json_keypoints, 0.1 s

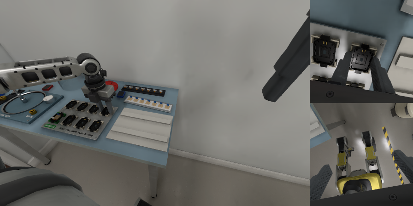R 267 -97 334, 0 0 -100, 0 -100 0, 110. L 366 393 29, 0 0 -100, 19 -98 0, 34. Base. Head 25 42. Camera 116 35 408, 67 31 -67, 42 -91 0
{"right": {"points": [266.9, -96.9, 453.8, 267.0, -31.7, 333.9, 266.8, -161.7, 333.7]}, "left": {"points": [366.3, 393.8, 149.1, 371.6, 366.8, 29.2, 361.0, 419.9, 29.0]}, "base": [0.0, 0.0, 0.000], "head": [0.437, 0.735]}

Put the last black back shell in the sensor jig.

{"right": {"points": [266.8, -97.0, 453.8, 266.9, -31.8, 333.9, 266.7, -161.8, 333.7]}, "left": {"points": [366.3, 393.8, 148.3, 372.9, 360.4, 28.4, 359.8, 426.3, 28.2]}, "base": [-0.1, 0.0, 0.000]}
